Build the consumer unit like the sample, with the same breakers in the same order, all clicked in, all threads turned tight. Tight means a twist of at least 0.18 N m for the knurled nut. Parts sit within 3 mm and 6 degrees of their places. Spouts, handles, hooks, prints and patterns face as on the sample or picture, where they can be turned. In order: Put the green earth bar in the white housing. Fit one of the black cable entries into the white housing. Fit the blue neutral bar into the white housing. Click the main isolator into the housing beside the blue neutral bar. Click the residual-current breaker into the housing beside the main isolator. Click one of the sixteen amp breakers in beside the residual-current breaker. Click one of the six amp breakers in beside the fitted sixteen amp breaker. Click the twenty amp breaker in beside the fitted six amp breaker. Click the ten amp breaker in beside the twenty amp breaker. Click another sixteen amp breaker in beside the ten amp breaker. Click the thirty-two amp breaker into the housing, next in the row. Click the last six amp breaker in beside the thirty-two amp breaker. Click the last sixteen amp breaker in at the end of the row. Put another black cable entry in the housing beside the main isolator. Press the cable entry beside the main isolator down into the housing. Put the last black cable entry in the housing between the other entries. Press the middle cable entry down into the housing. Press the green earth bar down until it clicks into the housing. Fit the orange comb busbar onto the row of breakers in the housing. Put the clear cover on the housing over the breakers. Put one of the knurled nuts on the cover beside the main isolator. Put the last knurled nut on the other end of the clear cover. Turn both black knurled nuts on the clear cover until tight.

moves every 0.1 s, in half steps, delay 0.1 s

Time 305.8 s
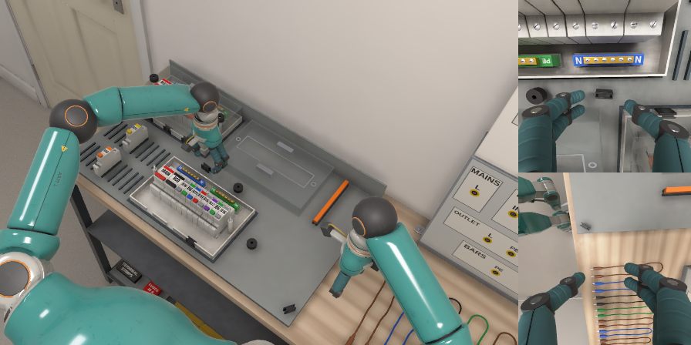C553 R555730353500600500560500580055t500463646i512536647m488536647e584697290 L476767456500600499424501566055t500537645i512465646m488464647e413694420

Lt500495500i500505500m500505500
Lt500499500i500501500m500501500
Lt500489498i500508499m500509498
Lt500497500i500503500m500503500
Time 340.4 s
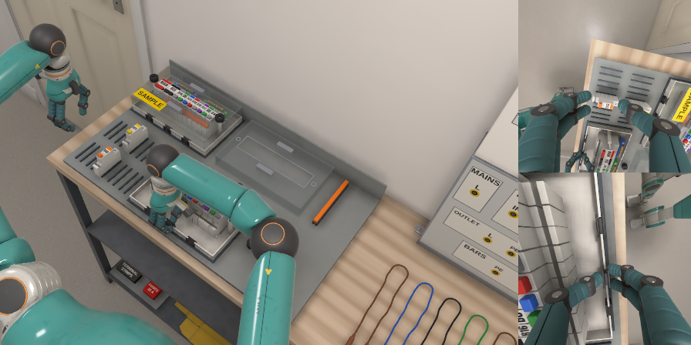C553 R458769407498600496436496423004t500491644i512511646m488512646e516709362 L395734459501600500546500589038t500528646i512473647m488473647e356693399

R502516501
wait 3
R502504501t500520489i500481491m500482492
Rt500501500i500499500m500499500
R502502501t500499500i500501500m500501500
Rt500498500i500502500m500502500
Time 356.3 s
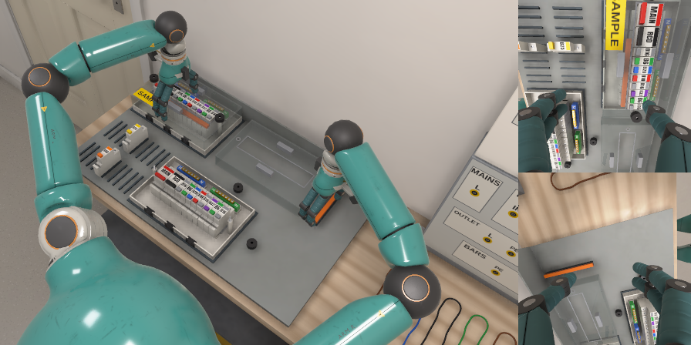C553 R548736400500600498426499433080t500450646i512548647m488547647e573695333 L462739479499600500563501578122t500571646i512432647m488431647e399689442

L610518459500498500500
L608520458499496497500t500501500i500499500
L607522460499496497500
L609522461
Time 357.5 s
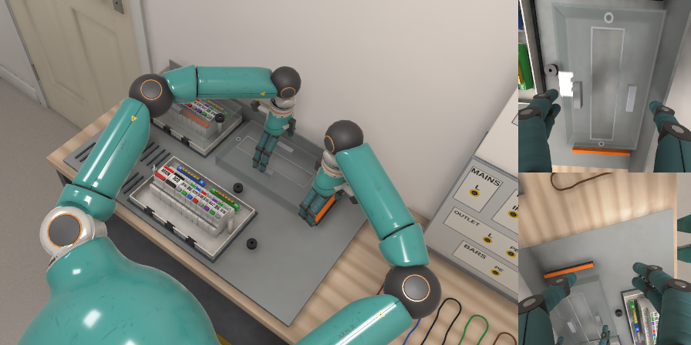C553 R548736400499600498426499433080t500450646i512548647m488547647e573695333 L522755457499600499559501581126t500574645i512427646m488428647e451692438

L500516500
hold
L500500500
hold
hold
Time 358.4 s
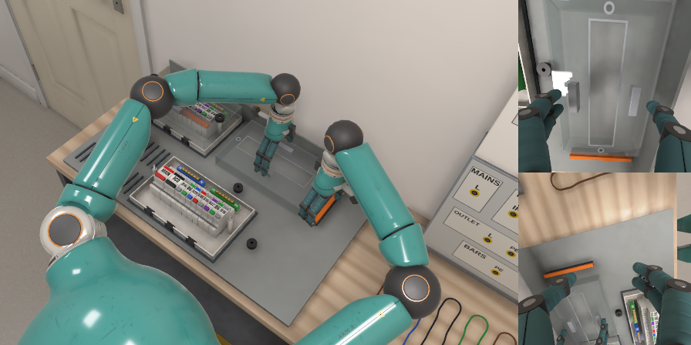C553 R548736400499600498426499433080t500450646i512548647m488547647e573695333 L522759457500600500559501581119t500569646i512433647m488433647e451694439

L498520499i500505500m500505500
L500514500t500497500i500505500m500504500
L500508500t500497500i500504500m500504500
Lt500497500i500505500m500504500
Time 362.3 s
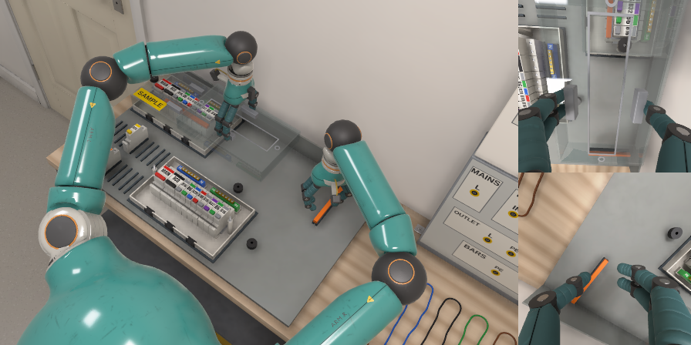C553 R551750412499600499400499508034t500474645i512525646m488524646e569699341 L496738466500600500560501580103t500561646i512441647m488441647e427684442

R505542518500570500500t500509498i500493499m500494499
R504544512500566500500t500498501i500501501m500502501
R502548508500552500500t500498501e500512504
R501550506500534500500e502518504
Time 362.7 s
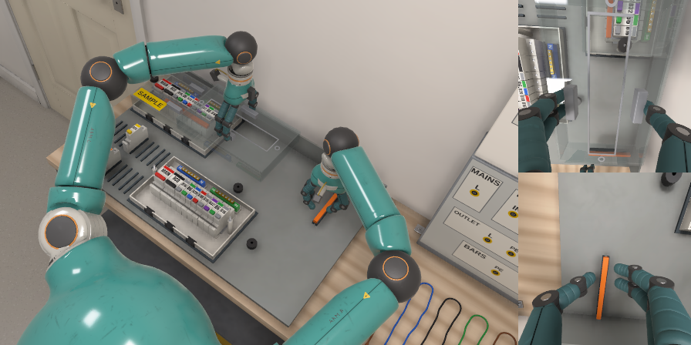C553 R552760415499600499415500553029t500477645i512522647m488523646e569703343 L496738466500600500560501580103t500561646i512441647m488441647e427684442

R499540502500518500500m500501500e503516499 L500498500
R500528500i500501500e503510499
R500516500e503508499
hold
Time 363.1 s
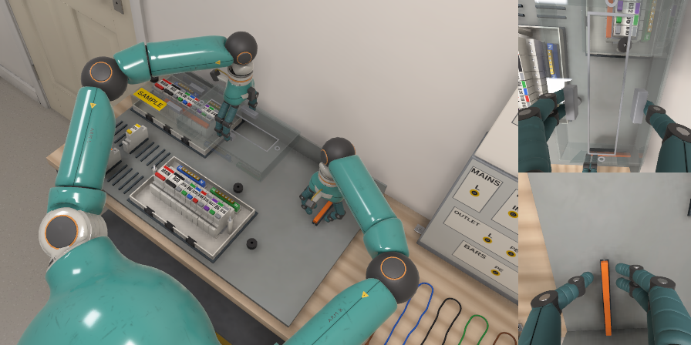C553 R552767415499600499420500560031t500475645i512524647m488524646e569706343 L496738466500600500560501580103t500561646i512441647m488441647e427684442

hold
hold
hold
R499502497503500499500t500505500i500494500m500495500
R499508497
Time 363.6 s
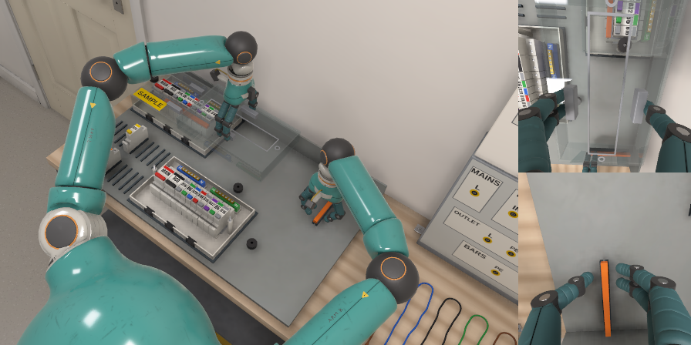C553 R552767415499600499420499560030t500476645i512523647m488523646e570706343 L496738466500600500560501580103t500561646i512441647m488441647e427684442

R499514497t500505500m500495500
R498518499t500505500i500494500m500495500
R498516499t500505500i500494500m500495500
R498512499t500505500i500494500m500495500
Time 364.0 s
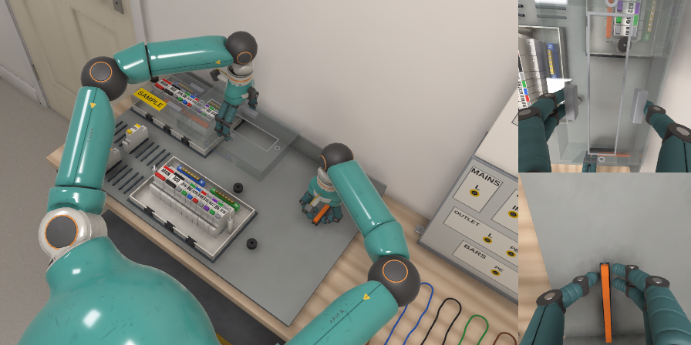C553 R551770415499600500420499560016t500483645i512515647m488517647e570708343 L496738466500600500560501580103t500561646i512441647m488441647e427684442

R500506500t500505500i500494500m500495500
Rt500505500i500494500m500495500
Rt500501500i500499499m500495500
Rt500501500i500498499m500499500
Rt500517492i500486494m500488495
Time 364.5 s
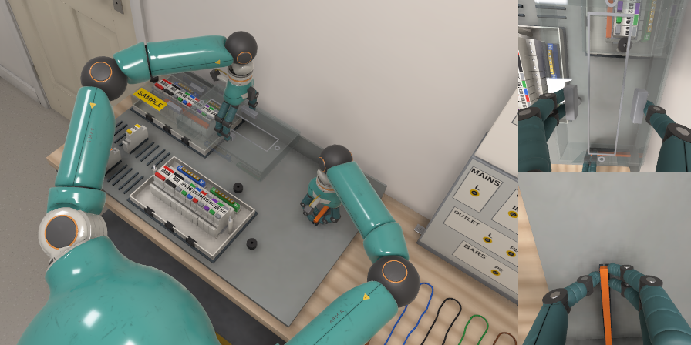C553 R551771415499600500420499560009t500486646i512512647m488512647e570708343 L496738466500600500560501580103t500561646i512441647m488441647e427684442

R500498500t500532481i500474487m500477488
R500488500t500539470i500466479m500468480
R500472500t500538471
R500450500t500537472i500466479m500468480
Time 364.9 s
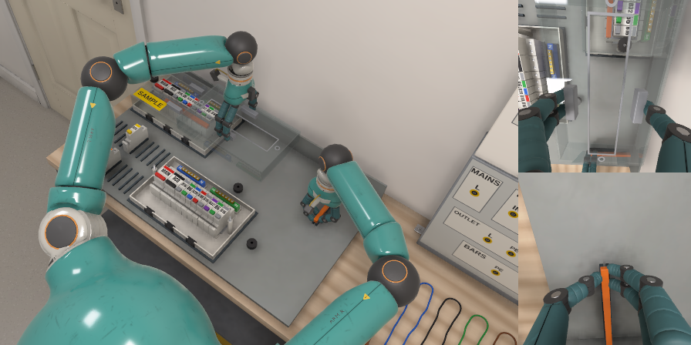C553 R551769415499600500420499560004t500490644i512511647m488511646e570707343 L496738466500600500560501580103t500561646i512441647m488441647e427684442

R500432500500498500500t500536473i500465479
R495418497500490500500t500536474
R489410495500480500500e488456497
R475406491502462501500e486452496
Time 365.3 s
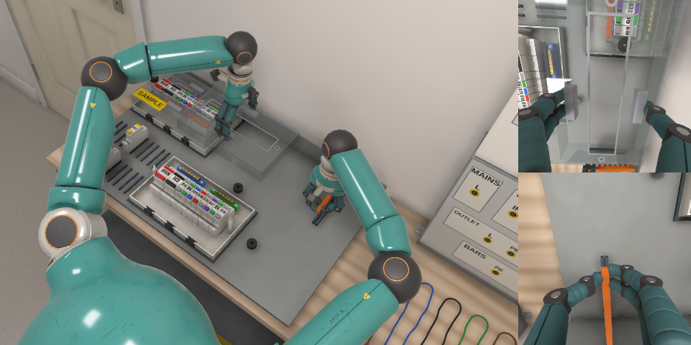C553 R551756415499600500418499557004t500490644i512511647m488511646e569702342 L496738466500600500560501580103t500561646i512441647m488441647e427684442

R458410487502446501500e484458499
R444424480502440501500e486466500
R430438476502438501500e486470500
R414454471502434501500
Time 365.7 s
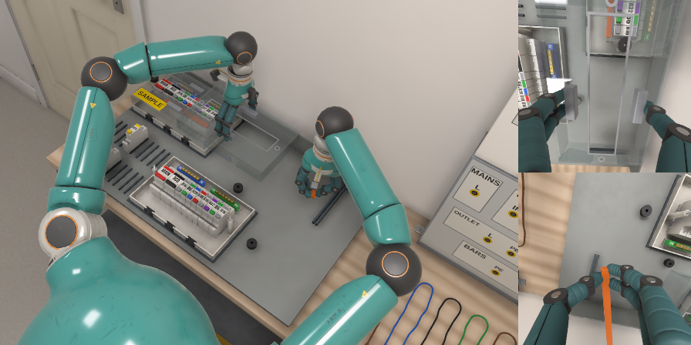C553 R540735411497600501402497518004t500490644i512511647m488511646e565691342 L496738466500600500560501580103t500561646i512441647m488441647e427684442

R400470467503430502500
R392486464503428502500
R390498460504426500500e481494519
R393510462504428500500e481502521
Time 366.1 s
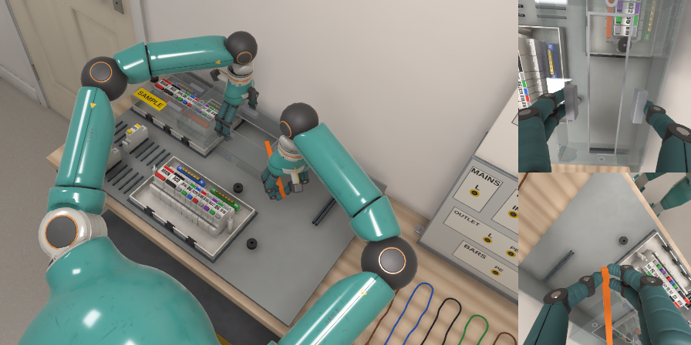C553 R521729405496600502404497471004t500490644i512511647m488511646e563690344 L496738466500600500560501580103t500561646i512441647m488441647e427684442

R403522466503434502500e481510526
R420540472503446502500e484516525
R438552479503458502500
R459564486502474501500
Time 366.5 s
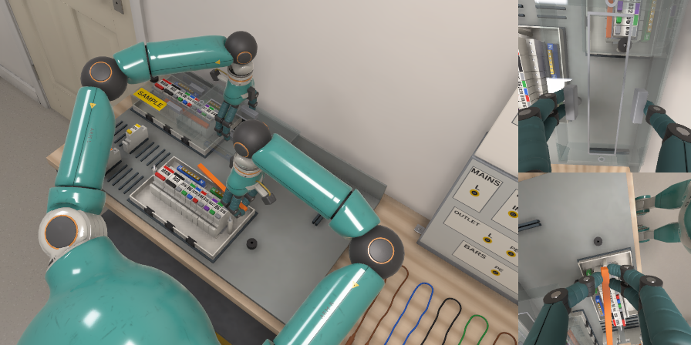C553 R498736397495600503433499426004t500490644i512511647m488511646e558693350 L496738466500600500560501580103t500561646i512441647m488441647e427684442

R477572492500486500500m500467479
R491570496
R498562499
R501546498502500501500
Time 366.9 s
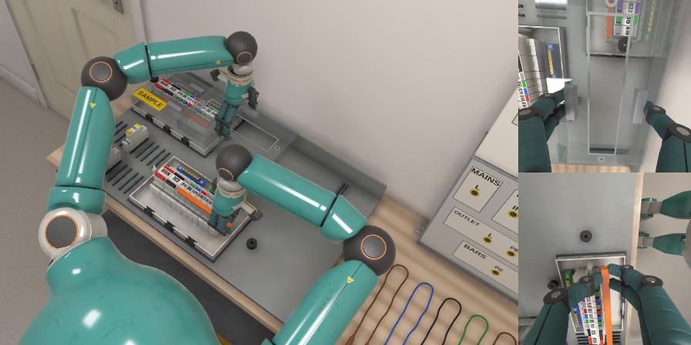C553 R494751395495600503440499420004t500490644i512511647m488511646e559701353 L496738466500600500560501580103t500561646i512441647m488441647e427684442

R500530500
R500516500
R500508500
hold
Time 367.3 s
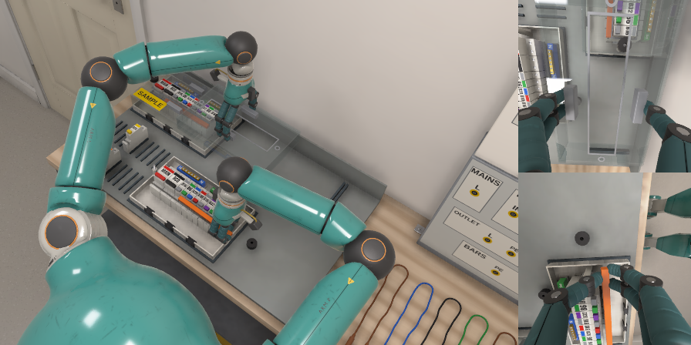C553 R494757395495600503440499420004t500490644i512511647m488511646e559704353 L496738466500600500560501580103t500561646i512441647m488441647e427684442

hold
hold
Rt500535475
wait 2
R501500503494500501500
R501500506487500501500
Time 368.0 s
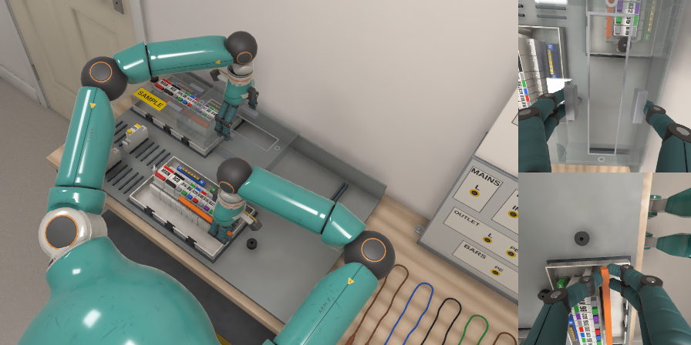C553 R494757395494600503440499420004t500490644i512511647m488511646e559704354 L496738466500600500560501580103t500561646i512441647m488441647e427684442

R503500507486500500500e485498512
R502500504487500501500
R501504503493500500500
R502508501
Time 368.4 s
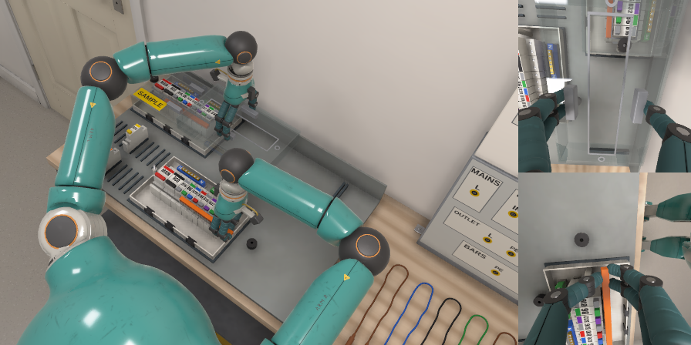C553 R494758396493600493440490420004t500490644i512511647m488511646e557705356 L496738466500600500560501580103t500561646i512441647m488441647e427684442

hold
R500502500
hold
hold
hold
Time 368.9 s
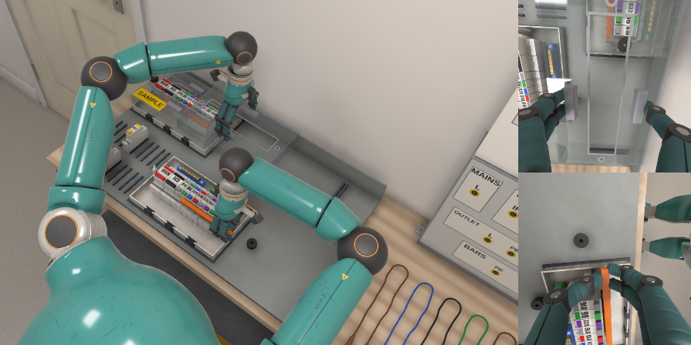C553 R494759396494600492440490420004t500490644i512511647m488511646e557705356 L496738466500600500560501580103t500561646i512441647m488441647e427684442

Rm500466478
R499500497500502500500
R499504497
R501506498
R500508500
R500510500
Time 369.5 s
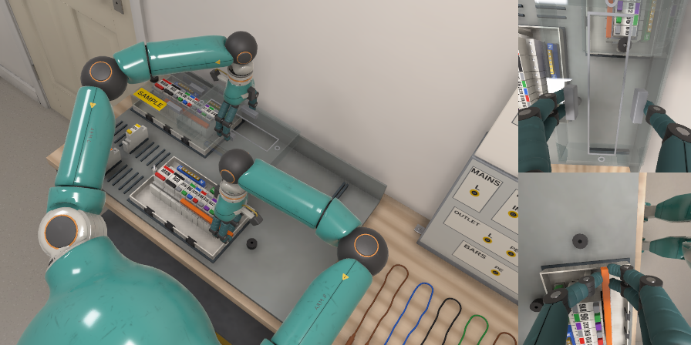C553 R494760396494600492439490421004t500490644i512511647m488511646e557706356 L496738466500600500560501580103t500561646i512441647m488441647e427684442

R498510499
R498506499
R500504500
hold
